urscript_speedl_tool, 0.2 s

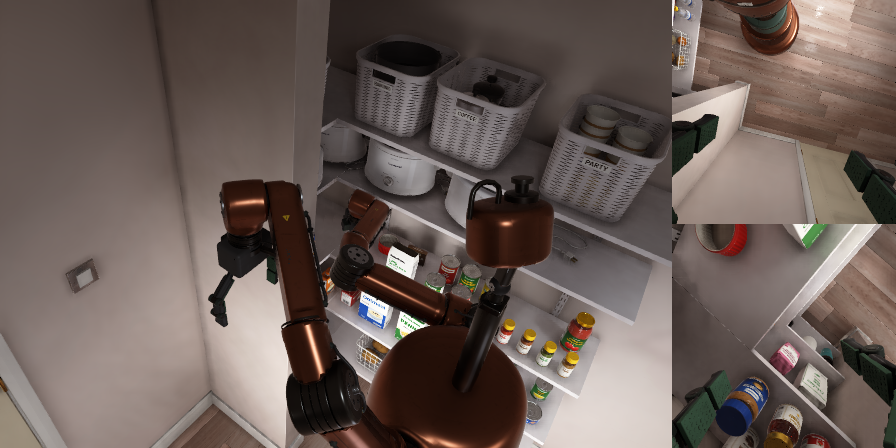R 160 1274 1389, -2 96 27, 33 26 -91, 125. L -121 813 688, 0 100 0, -59 0 -81, 138. Camera 2384, 5 65 76, 100 -8 0

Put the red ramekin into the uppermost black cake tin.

speedl(in_tool([0.055, -0.044, 0.160, -0.16, 0.74, -0.68]), a=5) # right
rq_move(24) # right
speedl(in_tool([0.000, 0.000, 0.000, 0.00, 0.00, 0.00]), a=5) # left
rq_move(0) # left
